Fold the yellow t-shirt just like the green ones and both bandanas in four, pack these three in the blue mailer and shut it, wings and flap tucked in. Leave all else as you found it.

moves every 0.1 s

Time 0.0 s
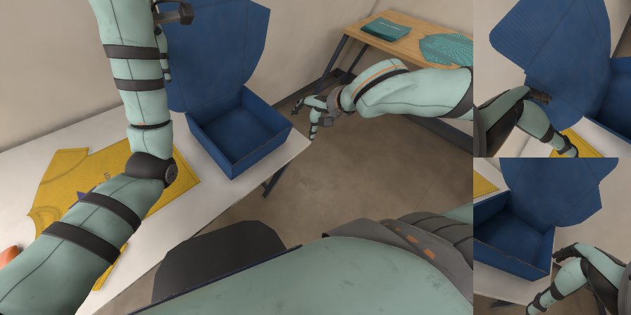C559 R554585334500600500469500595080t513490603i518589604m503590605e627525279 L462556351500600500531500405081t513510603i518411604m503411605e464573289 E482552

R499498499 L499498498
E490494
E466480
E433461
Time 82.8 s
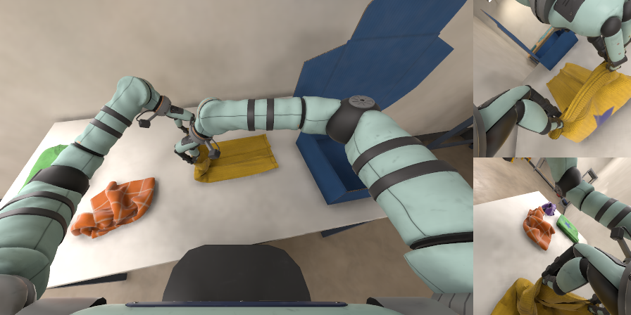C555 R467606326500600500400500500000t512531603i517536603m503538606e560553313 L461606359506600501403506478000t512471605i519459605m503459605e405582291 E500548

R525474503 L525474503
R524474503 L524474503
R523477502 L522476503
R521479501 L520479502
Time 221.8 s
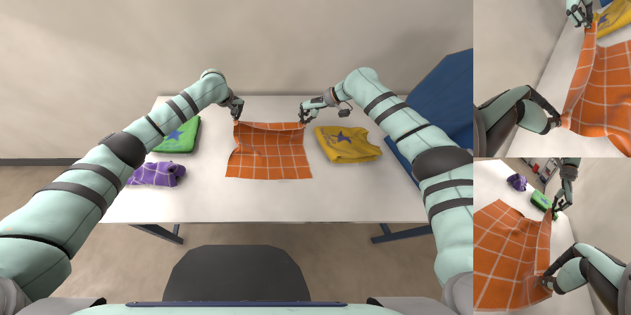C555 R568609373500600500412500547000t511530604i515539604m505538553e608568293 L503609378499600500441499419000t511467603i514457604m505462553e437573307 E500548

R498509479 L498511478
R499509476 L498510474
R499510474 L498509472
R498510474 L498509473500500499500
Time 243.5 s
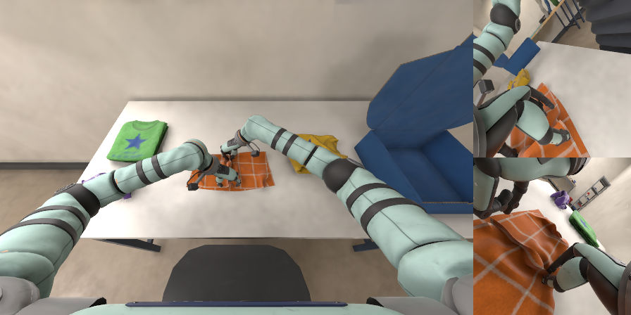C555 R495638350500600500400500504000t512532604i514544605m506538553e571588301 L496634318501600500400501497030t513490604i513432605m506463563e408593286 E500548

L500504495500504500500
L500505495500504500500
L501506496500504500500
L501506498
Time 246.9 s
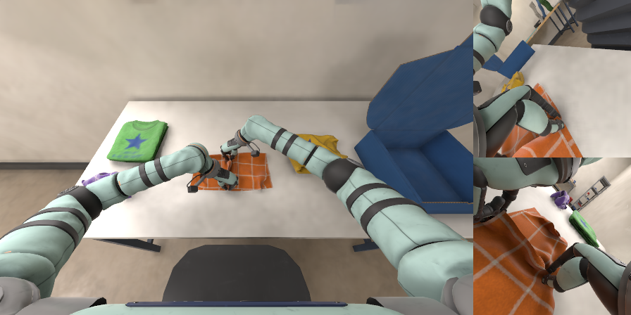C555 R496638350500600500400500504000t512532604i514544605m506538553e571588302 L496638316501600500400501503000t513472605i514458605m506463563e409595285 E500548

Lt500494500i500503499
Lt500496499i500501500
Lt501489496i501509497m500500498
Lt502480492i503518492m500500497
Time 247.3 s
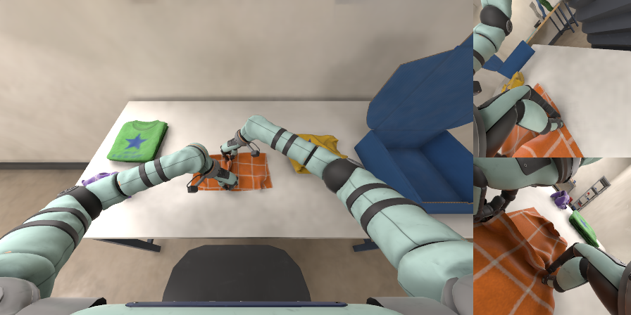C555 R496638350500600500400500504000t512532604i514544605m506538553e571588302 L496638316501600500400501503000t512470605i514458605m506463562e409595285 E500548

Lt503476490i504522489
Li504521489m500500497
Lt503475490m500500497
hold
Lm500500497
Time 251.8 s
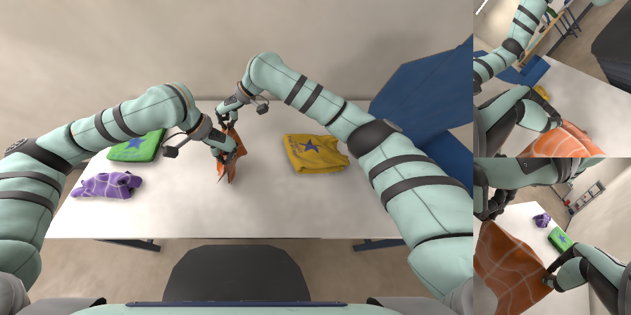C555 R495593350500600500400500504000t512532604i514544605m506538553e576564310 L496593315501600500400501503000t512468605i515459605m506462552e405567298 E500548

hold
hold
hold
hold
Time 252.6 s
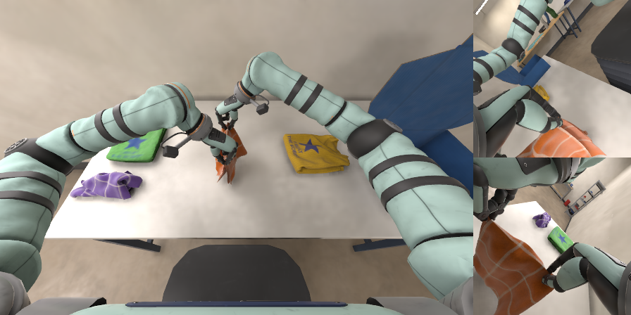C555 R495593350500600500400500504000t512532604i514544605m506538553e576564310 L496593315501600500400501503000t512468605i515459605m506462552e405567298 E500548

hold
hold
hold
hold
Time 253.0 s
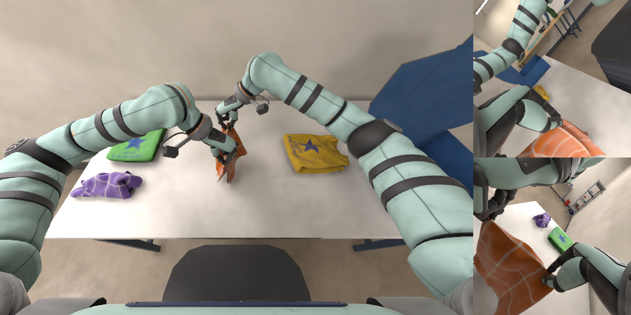C555 R495593350500600500400500504000t512532604i514544605m506538553e576564310 L496593315501600500400501503000t512468605i515459605m506462552e405567298 E500548

hold
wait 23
R496499499500500504500 L496499499500500502500
R491499499501500508500 L491499499500500505500
R486500499501500513500 L484499499501500507500
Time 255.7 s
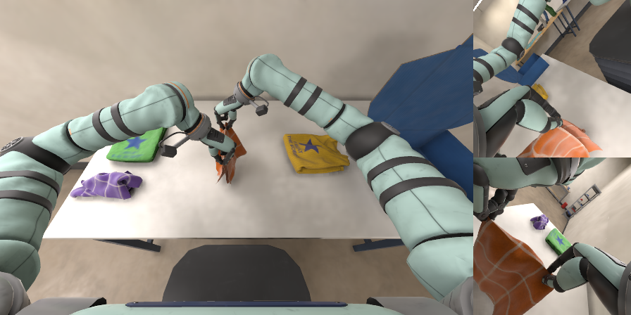C555 R494593350496600500400496504000t512532604i514544605m506538553e576566309 L494593316499600500400499503000t512468605i515459605m506462552e404565298 E500548

R481501499501500517500 L479500499501500509500
R479501498501500519500 L477500499500500510500
R480501498501500518500 L477500499500500509500e492490496
R484501499501500514500 L482500499500500508500e494494497
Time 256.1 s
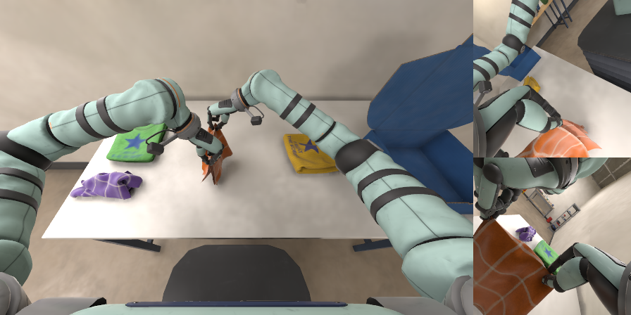C555 R485593350472596501404472503000t512532604i514544605m506538553e574577306 L485593316486599500401486503000t512468605i515459605m506462552e399560296 E500548

R489500499500500510500 L488499499500500506500
R494499499500500506500 L494498499
hold
L501499499
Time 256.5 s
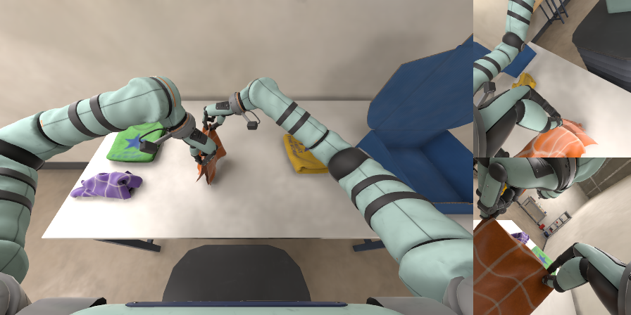C555 R480594350460591501409459503000t512532604i514544605m506538553e572581304 L480593316480598500402480503000t512467605i515459605m506462552e398558296 E500548

hold
hold
hold
R501498498
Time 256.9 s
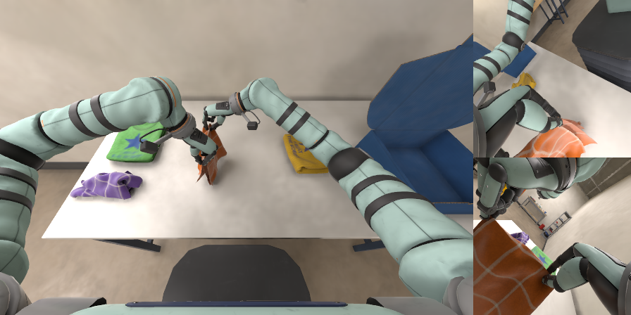C555 R480594350459591502409459503000t512532604i514544605m506538553e572581304 L480594316480598500402480503000t512467605i515459605m506462552e398558296 E500548

hold
hold
hold
hold
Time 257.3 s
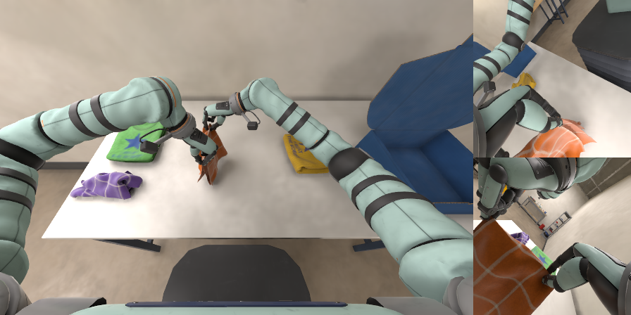C555 R480594350460591502409460503000t512532604i514544605m506538553e572581304 L480594316480598500402480503000t512467605i515459605m506462552e398558296 E500548

hold
hold
hold
hold
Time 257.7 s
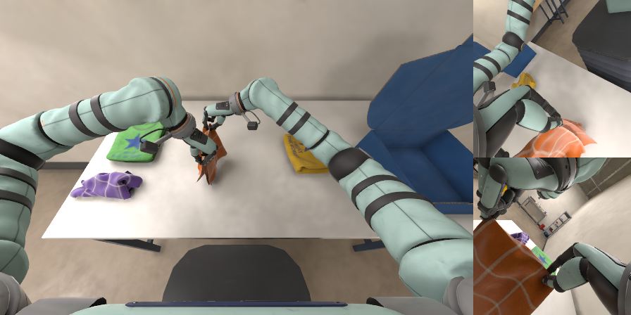C555 R480594350460591502409460503000t512532604i514544605m506538553e572581304 L480594316480598500402480503000t512467605i515459605m506462552e398558296 E500548

hold
R505502498500500499500 L506503499
R512507498500500497500 L512507499
R520511499500500496500 L520511498
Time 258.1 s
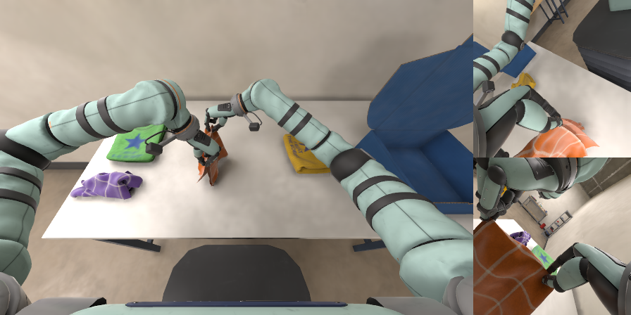C555 R483596350462592502408462503000t512532604i514544605m506538553e574582304 L482596316480598500402480503000t512467605i515459605m506462552e401560297 E500548

R527513499500500495500 L528513499
R531512499 L531512499
R532510499 L532510498
R532510499 L532510498
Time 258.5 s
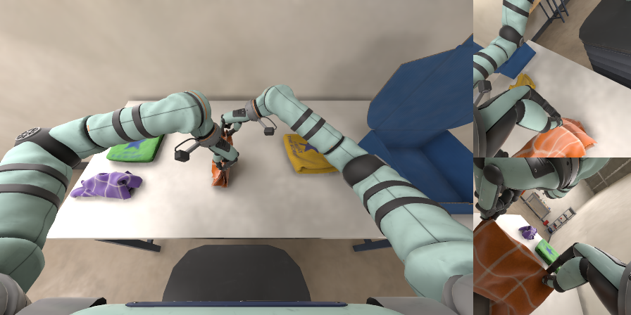C555 R495602350466594502406465503000t512532604i514544605m506538553e582584301 L495601316479598500402479503000t512467605i515459605m506462552e411564303 E500548

R530510499 L530511499
R523509499 L523509499
R516506499 L516505498
R507502499 L508502498
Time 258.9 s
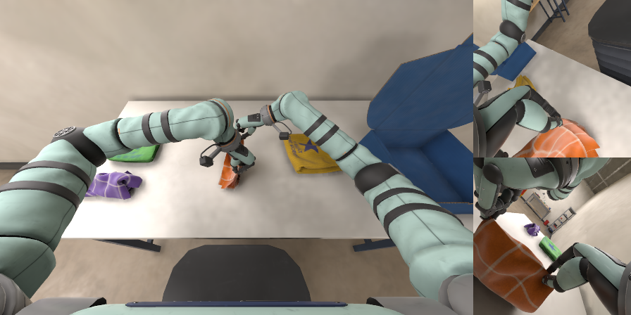C555 R505606350465594502406465503000t512532604i514544605m506538553e589586297 L504606316479598500402479503000t512467605i515459605m506462552e421567306 E500548

hold
hold
hold
hold
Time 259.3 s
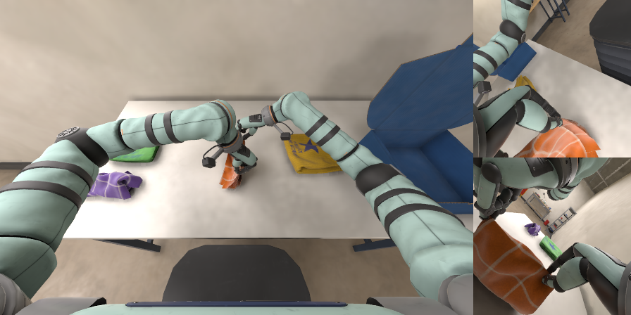C555 R506606350466594501406466503000t512532604i514544605m506538553e589586297 L506606315480598500402480503000t512467605i515459605m506462552e421567306 E500548

hold
hold
R506502498500500499500 L505502499
R512506498 L511507499
R517511499500500499500 L517511499e517512501
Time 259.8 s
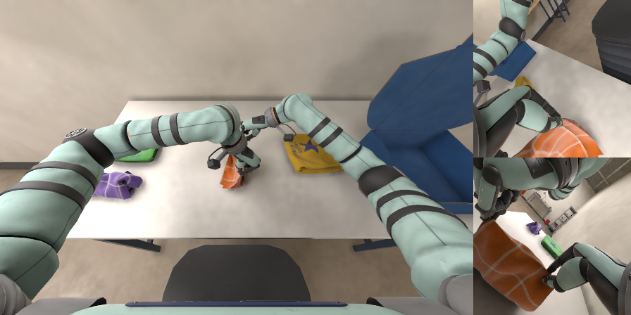C555 R510608350467594502406467503000t512532604i514544605m506538553e591587296 L509609316480598500402480503000t512467605i515459605m506462552e424568307 E500548

R520515499500500498500 L521514499e521515500
R523517499500500498500 L524517499
R525519499500500498500 L525519499
R525521499500500497500 L525521498
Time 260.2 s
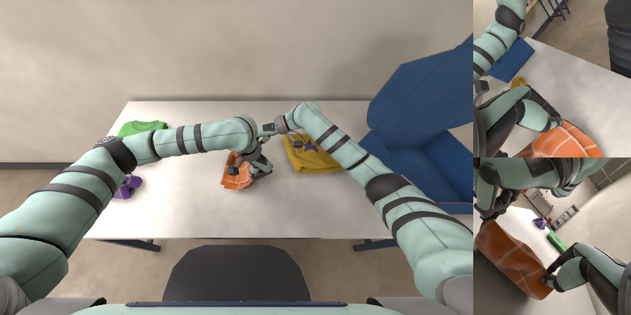C555 R520618350469595501405469503000t512532604i514544605m506538553e595590291 L520617316479598500402479503000t512467605i515459605m506462552e434575307 E500548

R524522499500500497500 L525522498
R523522499500500497500 L524523499
R523522499500500497500 L523523499
R521521498500500497500 L521521499
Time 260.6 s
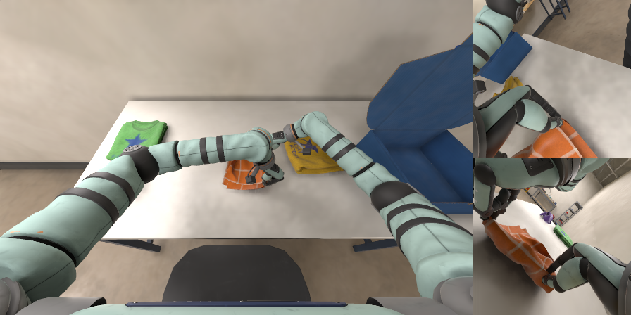C555 R531628350473596501404473503000t512532604i514544605m506538553e598592287 L531628316479598500402479503000t512467605i515459605m506462552e445581305 E500548

R519518498 L519518499
R515514499 L514514499
R510510499 L510510498
R505505499 L505505498
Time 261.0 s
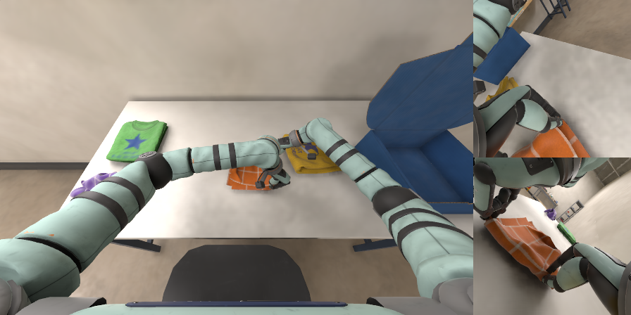C555 R537634350474596501404474503000t512532604i514544605m506538553e599594285 L536634316479598500402479503000t512467605i515459605m506462552e452584303 E500548

hold
hold
hold
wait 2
R498498499
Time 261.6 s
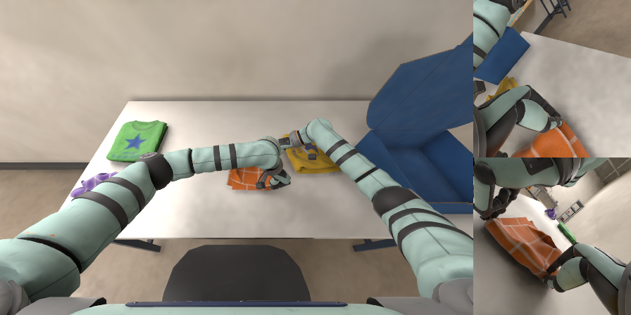C555 R537635350474597501403474503000t512532604i514544605m506538553e599594285 L537635316480598500402480503000t512467605i515459605m506462552e452584302 E500548

hold
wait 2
R500498499t503517493i503484493 L500498499t503480491i504519490m500500501
R501498499t501504498i500497498m500500503 L501498499t501495497i500504497m500501504
R502498499t501489500i499513500m500498506 L502498499t501511500i499485501m500502507
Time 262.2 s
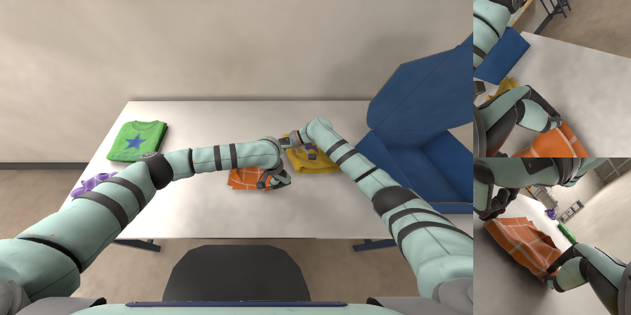C555 R537634350474597501403474503000t512532604i514544605m506538554e600594285 L537634316480598500402480503000t512468604i514458605m506463554e453584302 E500548

R503498499t501484501i499519501m500499505 L503498499t501517500i499479500m500500505
R503497499t500483501i499519501 L503498499t501518500i499479500m500499504
R503497499t500490500i500510500m500500502 L502497499t500510500i499489500m500499503
R502496499t500496500i500503500m500500504 L502496499m500500503
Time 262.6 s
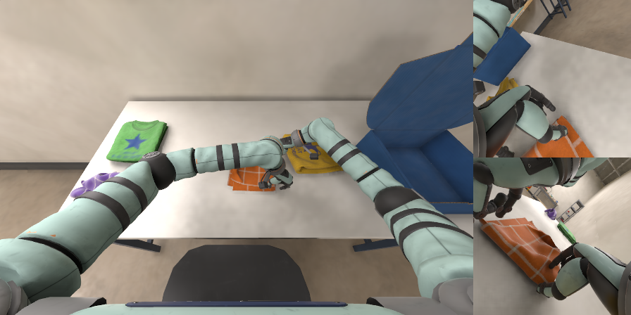C555 R539634350474597501403474503021t513516605i513563605m506537559e600594284 L539634316479598500402479503022t513484604i513437605m506463560e454584302 E500548

R502495499t500499500 L502495499
R501495499 L501495499i500501500
R500496499 Lt500499500
hold
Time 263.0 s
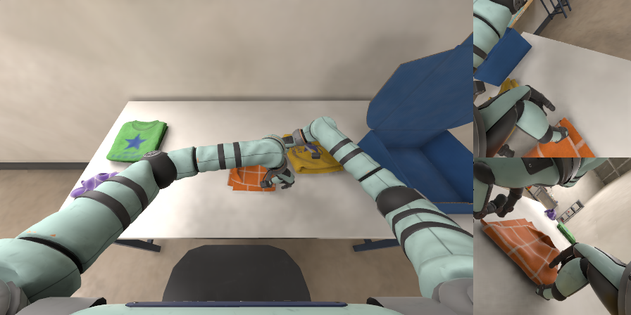C555 R540633350474597501403474503023t513515605i513564605m506537562e601593284 L540633316479598500402479503023t513485604i512436605m506463562e455583303 E500548

L499498499
hold
hold
R499488499500500498500 L499488499500500499500
R500478499500500497500 L498478499500500498500
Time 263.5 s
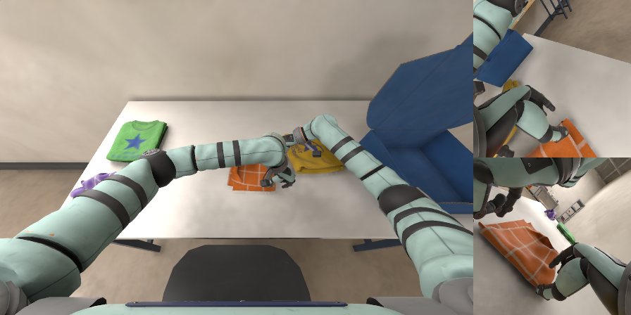C555 R540630350476597501403476503023t513515605i513564605m506537562e602592285 L540630316481598500402481503022t513484604i512437605m506463562e454582303 E500548

R501476498500501496500 L495475499500500497500
R501476498499502495500 L491475500500499496500
R502479497499504495500 L479476502500497496500
R503482495500505495500 L467477504500495495500
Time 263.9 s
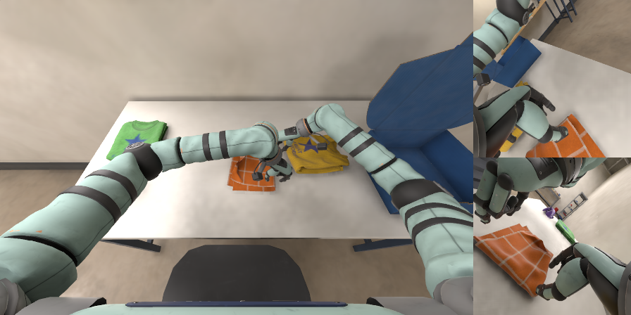C555 R541621349483599502402483508023t513515605i513564605m506537562e606586286 L533619316487599500401487500022t513484604i512437605m506463562e447579306 E500548

R504485493499505495500 L456480507500495495500e454501498
R505488492499505495500 L449484508500495496500
R504490492499505496500 L448489508499495496500
R504491492499506496500 L450493509499495496500
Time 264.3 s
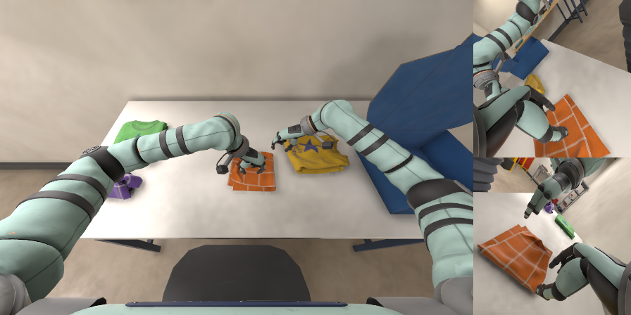C555 R544617347490599502402489515023t513515605i513564605m506537562e611582284 L515614320493600500400493493022t513484604i512437605m506463562e425579303 E500548

R503493492499506496500 L453497509500495497500
R503494493499506497500 L455499508500494498500
R503494493499507497500 L456500509500493498500
R502494493499507497500 L457501509500493499500e467501479
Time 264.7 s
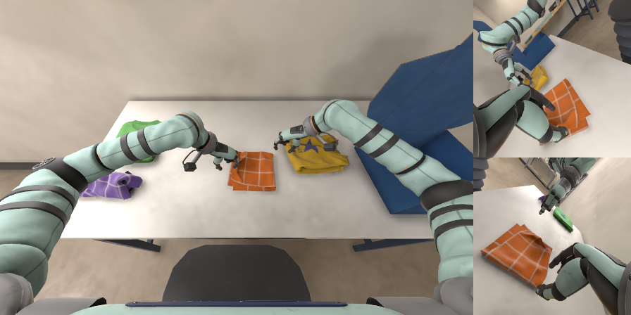C555 R546614343496600501404496526023t513515605i513564605m506537562e615579282 L493613325498600500402498482022t513484604i512437605m506463562e406578295 E500548

R502496493499506497500 L460503509500494499500
R502497493500505497500 L464504508500495499500
R502497495500504498500 L471503506500496499500
R501498496499503499500 L479502504500497499500
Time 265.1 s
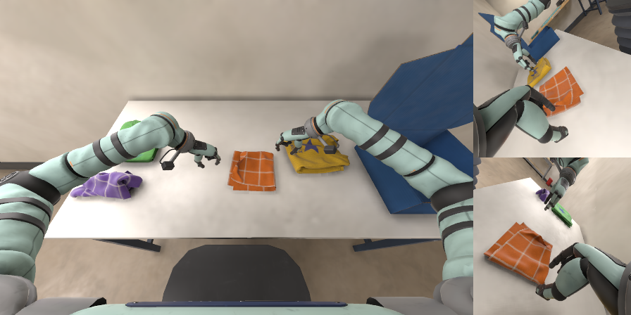C555 R547613341499600501406499534023t513515605i513564605m506537562e618577281 L479615328501600500403501475022t513484604i512437605m506463562e395578286 E500548

L489501502500498500500
L496500501
L500499500
hold
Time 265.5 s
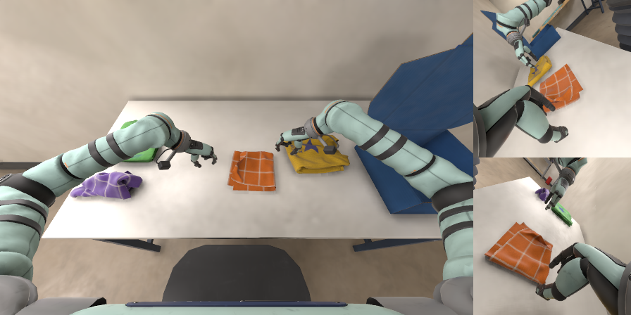C555 R547613341500600500406500534023t513515605i513564605m506537562e618577281 L477616328500600500403500474022t513484604i512437605m506463562e393578284 E500548

hold
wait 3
L501499499
hold
hold
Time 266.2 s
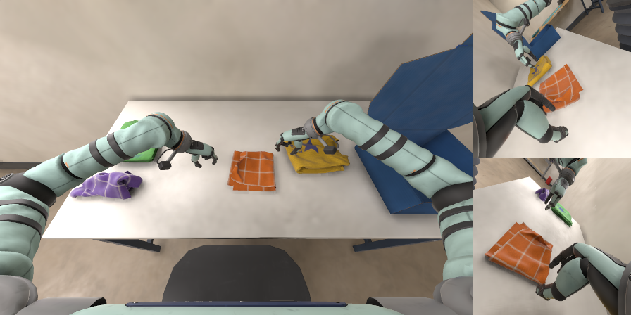C555 R547613341500600500406500534023t513515605i513564605m506537562e618577281 L477616328500600500403500474022t513484604i512437605m506463562e394578284 E500548

hold
R497498498 L505498504500501500500t499506500i500494500
R494499497 L512499509500502501500t499511500i500489500
R491500497 L518500514500503501500t500516500i500484500
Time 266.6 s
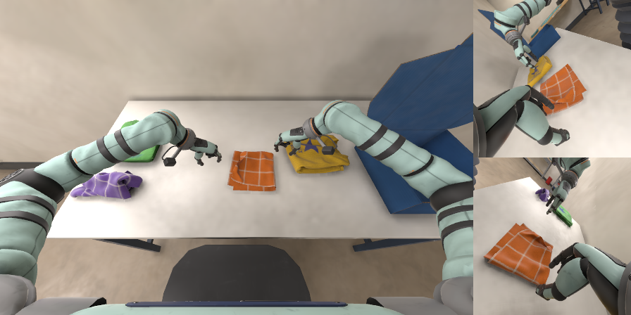C555 R545613340500600500406500534023t513515605i513564605m506537562e617577281 L481616332499600499403499476033t512492604i512429606m506463562e397578287 E500548

R490502496 L521500518500504501500t500518500i500483500
R489504495 L523501519500505501500t501516499i501485498
R488505495 L524502519501505502500
R489507495 L524503519501505502500i500496499
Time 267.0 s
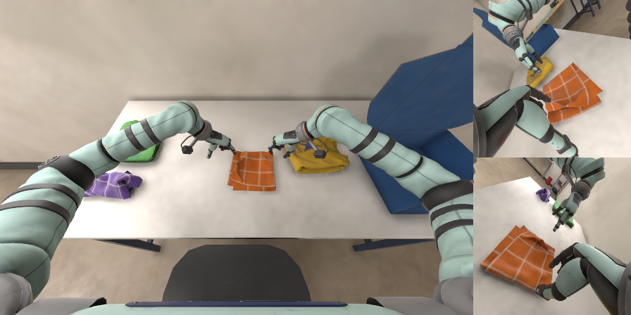C555 R541615339500600500406500534023t513515605i513564605m506537562e615579282 L490617339497600499402497483059t513509604i513412604m506463562e408579296 E500548

R490509494 L522504517501505501500
R490510494 L519505515501505501500
R491511495 L518506513500505501500
R492512495 L516507512500505501500
